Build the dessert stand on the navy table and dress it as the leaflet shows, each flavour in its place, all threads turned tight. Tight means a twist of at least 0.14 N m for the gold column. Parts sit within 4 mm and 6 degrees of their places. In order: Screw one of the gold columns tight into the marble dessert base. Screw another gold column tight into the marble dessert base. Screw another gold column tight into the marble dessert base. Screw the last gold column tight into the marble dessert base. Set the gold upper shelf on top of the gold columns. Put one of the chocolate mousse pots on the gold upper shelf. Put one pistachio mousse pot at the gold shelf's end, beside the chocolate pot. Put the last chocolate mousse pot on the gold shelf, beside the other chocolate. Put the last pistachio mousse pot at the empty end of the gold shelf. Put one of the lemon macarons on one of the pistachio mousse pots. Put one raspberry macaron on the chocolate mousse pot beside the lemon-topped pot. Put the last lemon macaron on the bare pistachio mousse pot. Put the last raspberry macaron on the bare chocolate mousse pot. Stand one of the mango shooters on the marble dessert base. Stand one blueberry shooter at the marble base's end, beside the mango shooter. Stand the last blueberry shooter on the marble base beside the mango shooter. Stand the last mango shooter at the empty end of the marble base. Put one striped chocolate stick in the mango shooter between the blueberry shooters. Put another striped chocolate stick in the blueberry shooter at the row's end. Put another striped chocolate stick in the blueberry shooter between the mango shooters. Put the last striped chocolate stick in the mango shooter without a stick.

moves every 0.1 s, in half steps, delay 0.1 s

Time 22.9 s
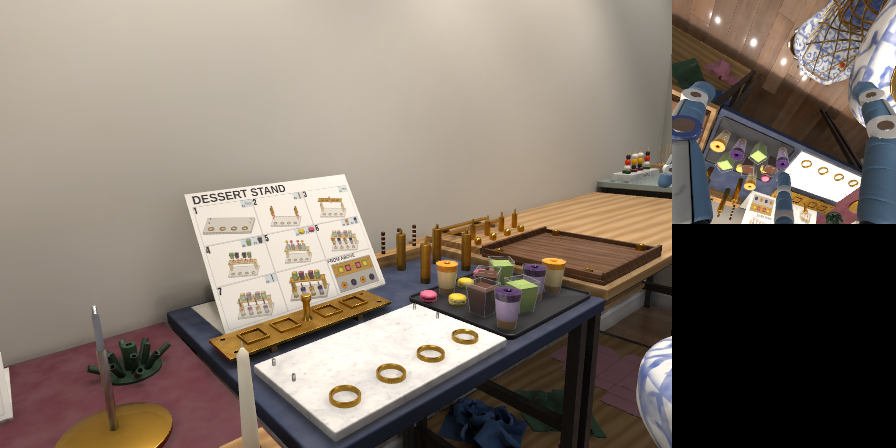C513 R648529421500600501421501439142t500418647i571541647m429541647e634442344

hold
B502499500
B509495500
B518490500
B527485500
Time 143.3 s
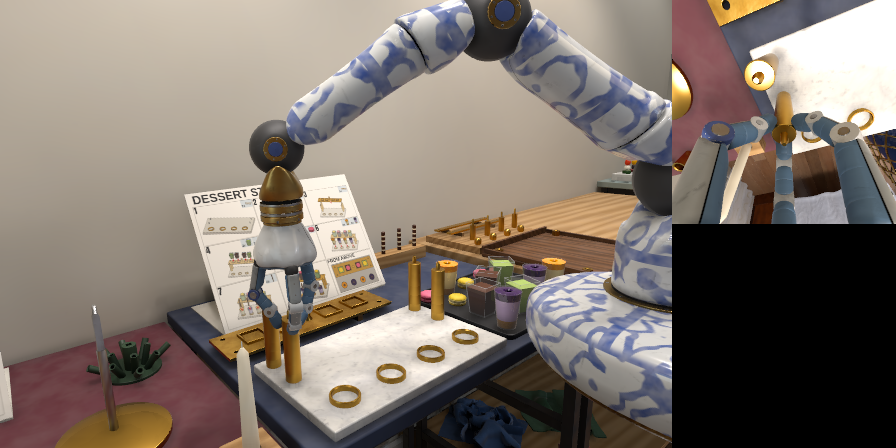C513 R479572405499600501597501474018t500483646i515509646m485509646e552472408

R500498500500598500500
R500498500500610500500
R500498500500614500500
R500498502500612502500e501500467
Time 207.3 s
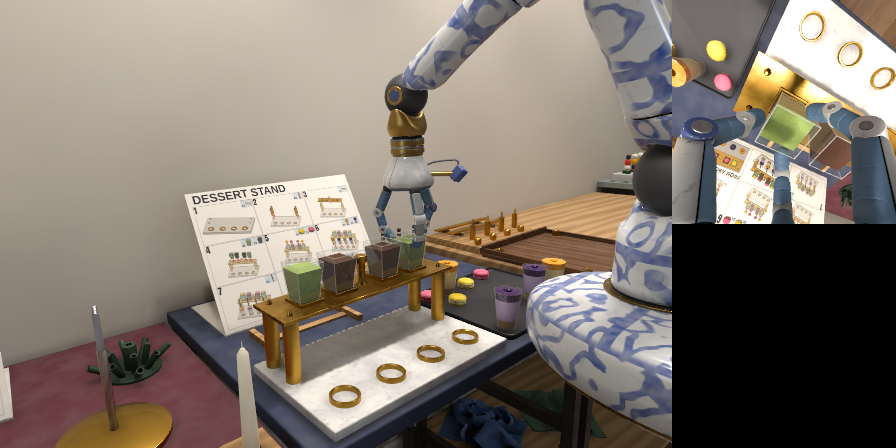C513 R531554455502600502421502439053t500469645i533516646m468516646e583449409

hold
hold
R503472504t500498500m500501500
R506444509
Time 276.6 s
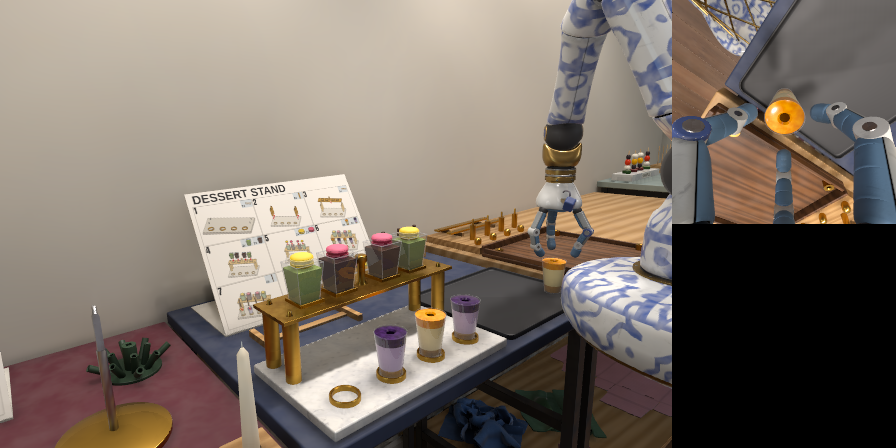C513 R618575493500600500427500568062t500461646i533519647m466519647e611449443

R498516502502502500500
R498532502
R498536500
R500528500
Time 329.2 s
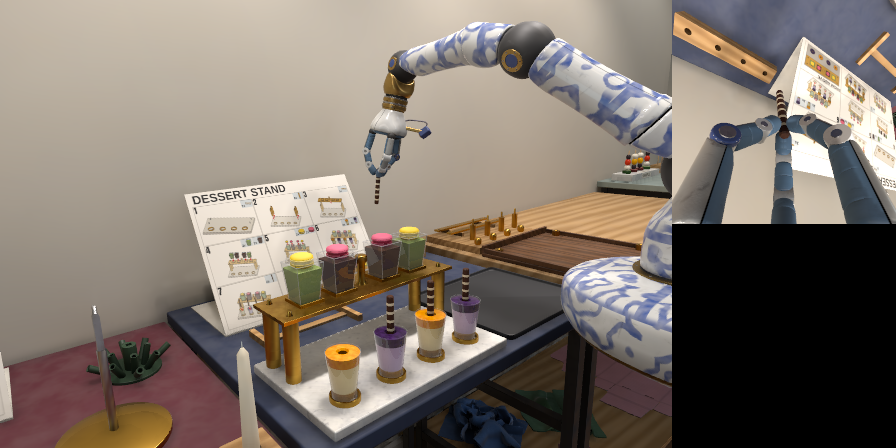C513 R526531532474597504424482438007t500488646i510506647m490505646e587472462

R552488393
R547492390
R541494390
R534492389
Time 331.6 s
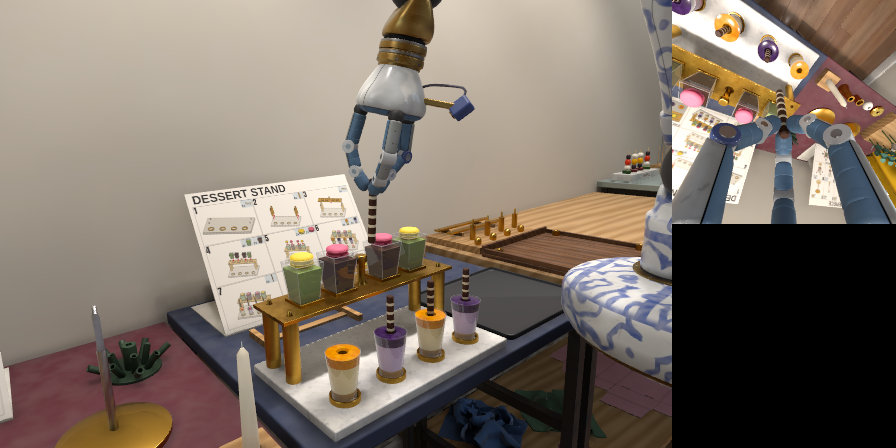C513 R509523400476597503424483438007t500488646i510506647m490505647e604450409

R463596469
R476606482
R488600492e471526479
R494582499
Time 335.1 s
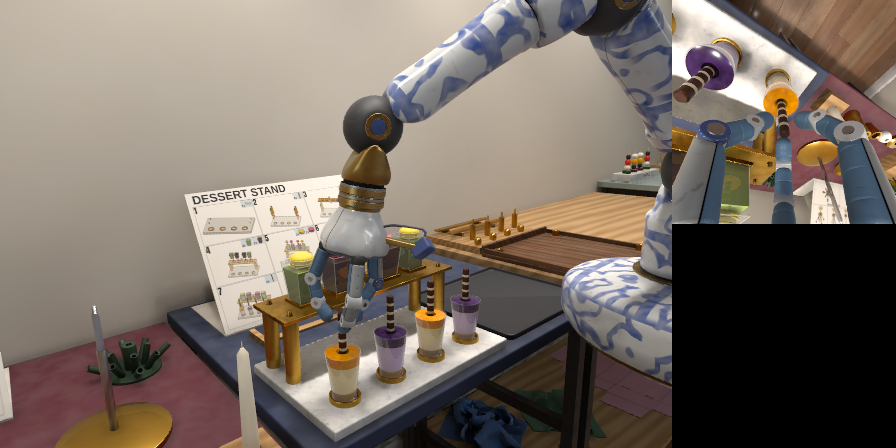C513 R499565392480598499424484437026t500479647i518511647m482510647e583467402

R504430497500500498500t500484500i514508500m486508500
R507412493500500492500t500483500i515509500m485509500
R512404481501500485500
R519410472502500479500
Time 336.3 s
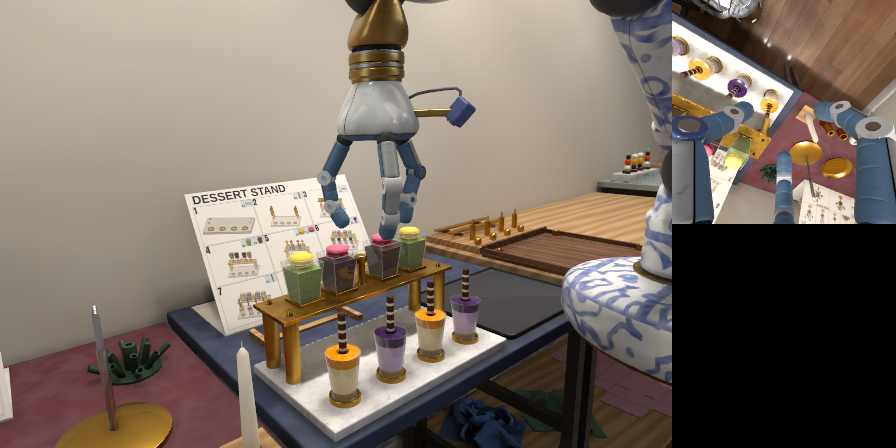C513 R510529377498600500422498438070t500457647i537522647m463522647e590462399

hold
hold
hold
hold
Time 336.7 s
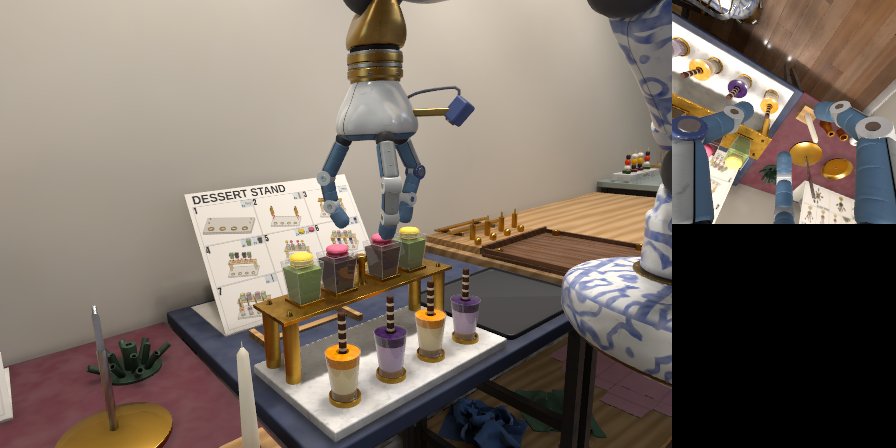C513 R510529377499600500422499438070t500457647i537522647m463522647e589463399

hold
hold
hold
hold
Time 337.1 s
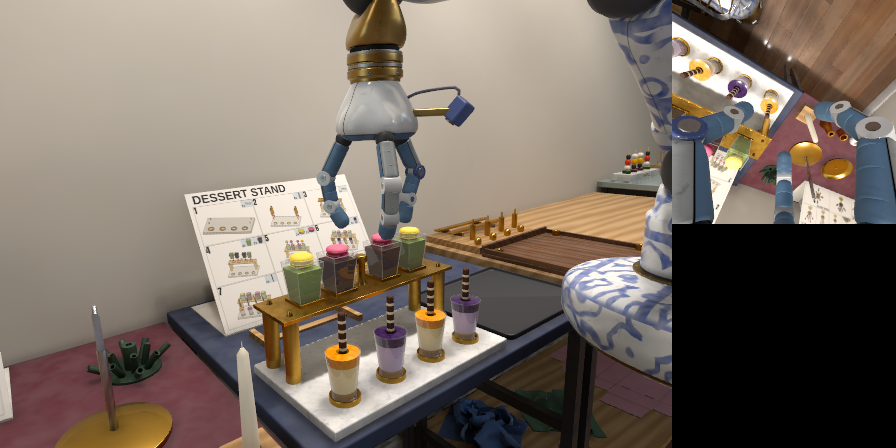C513 R510529377499600500422499438070t500457647i537522647m463522647e589463399

hold
hold
hold
hold
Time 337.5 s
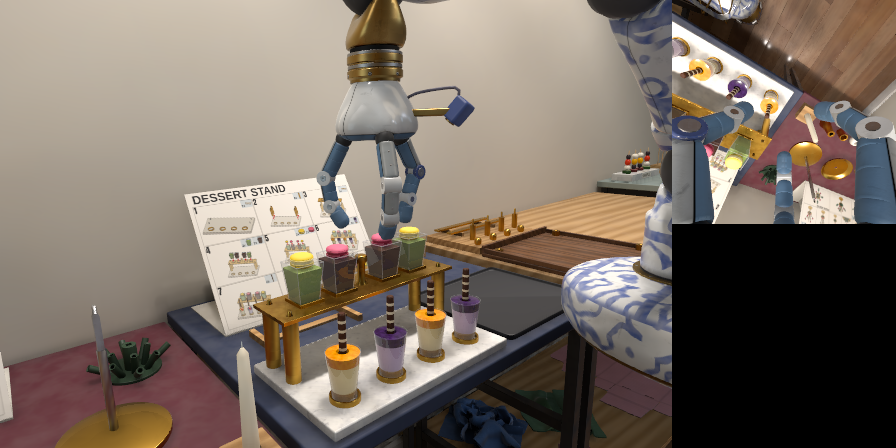C513 R510529377499600500422499438070t500457647i537522647m463522647e589463399

done
